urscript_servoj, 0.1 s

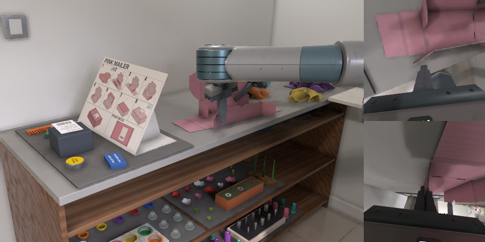R joints 70 46 -83 74 -46 47 -71, 737 -189 890, 22 81 -54, -95 30 5, 2. L joints 88 37 -98 102 -89 67 -134, 615 121 896, 4 -25 -97, -32 -92 22, 0. Torso joints 700. Base. Camera -78 1256 1381, 58 -73 -35, -78 -63 2
servoj([1.2142, 0.8046, -1.4508, 1.2950, -0.8049, 0.8248, -1.2375]) # right
rq_move(250) # right
servoj([1.5424, 0.6523, -1.7123, 1.7829, -1.5580, 1.1707, -2.3470]) # left
rq_move(255) # left
set_torso([0.700])
set_base([0.000, 0.000, 0.0000])

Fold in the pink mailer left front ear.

servoj([1.2094, 0.8042, -1.4502, 1.2944, -0.8057, 0.8224, -1.2448]) # right
rq_move(255) # right
servoj([1.5101, 0.6016, -1.7044, 1.6209, -1.5270, 1.1760, -2.4652]) # left
set_base([0.000, 0.000, 0.0003])
